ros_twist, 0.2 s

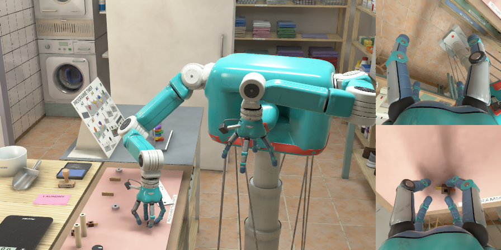R 394 -314 34, 14 -1 -99, -61 79 -10, 43, tips 0 -28 124, 28 0 123, 0 28 123, -28 0 123. L 419 24 329, 0 0 -100, 0 -100 0, 126, tips 0 73 123, 73 0 123, 0 -73 123, -73 0 123. Base. Camera 1638 296 902, -87 -33 -35, -35 94 0

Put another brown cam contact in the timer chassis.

right_twist: {linear: {x: 0.002, y: 0.001, z: -0.028}, angular: {x: 0.00, y: 0.00, z: 0.00}}
right_gripper: {position: 0.043}
right_thumb: {thumb_x: 0.000, thumb_y: 0.000, thumb_z: 0.000}
right_index: {index_x: 0.000, index_y: 0.000, index_z: 0.000}
right_middle: {middle_x: 0.000, middle_y: 0.000, middle_z: 0.000}
right_ring: {ring_x: 0.000, ring_y: 0.000, ring_z: 0.000}
left_twist: {linear: {x: 0.000, y: 0.000, z: 0.000}, angular: {x: 0.00, y: 0.00, z: 0.00}}
left_gripper: {position: 0.126}
left_thumb: {thumb_x: 0.000, thumb_y: 0.000, thumb_z: 0.000}
left_index: {index_x: 0.000, index_y: 0.000, index_z: 0.000}
left_middle: {middle_x: 0.000, middle_y: 0.000, middle_z: 0.000}
left_ring: {ring_x: 0.000, ring_y: 0.000, ring_z: 0.000}
cmd_vel: {linear: {x: 0.000, y: 0.000}, angular: {z: 0.00}}
